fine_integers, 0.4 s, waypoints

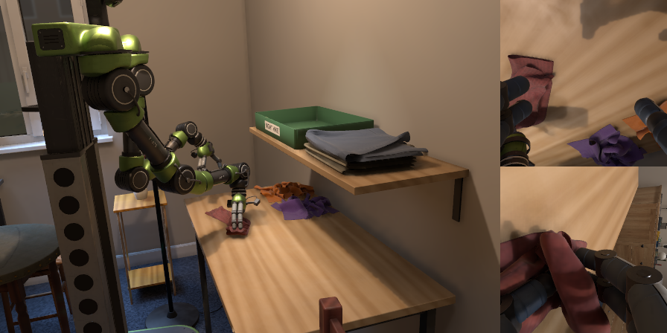R 420 12 40, -16 -88 -45, -9 -44 89, 1, tips 0 -17 144, 12 1 146, -12 1 146. L 356 397 140, 24 -26 -94, 69 73 -2, 90, tips 0 54 145, 12 -54 146, -12 -53 147. Base. Camera 322 -1433 670, 11 96 -27, 99 -13 -6
42020,1167,3985,20307,-1892,-1111,132,0,-1744,14380,1151,92,14649,-1152,102,14599,35609,39676,13986,10316,26144,-2175,9032,0,5400,14511,1151,-5396,14604,-1151,-5290,14653,0,0,0

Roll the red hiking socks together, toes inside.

42040,1352,4971,18433,-1444,-1055,0,0,-975,14198,1151,-687,14256,-1152,-647,14244,35607,39652,13994,10318,26145,-2175,9006,0,5420,14506,1151,-5438,14591,-1151,-5363,14588,0,17,1
